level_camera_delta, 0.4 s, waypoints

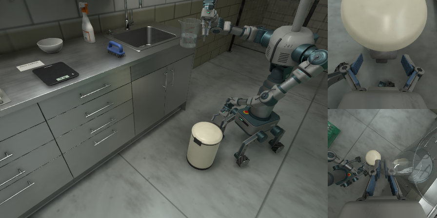R 268 342 1154, -6 84 -54, -100 -2 7, 10. L 510 1076 1143, -46 78 -44, -70 0 72, 96. Base. Camera 1441, 3 63 77, 100 -5 0

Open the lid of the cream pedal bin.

R500498500500500502490 L497506497501500500500 B500500500
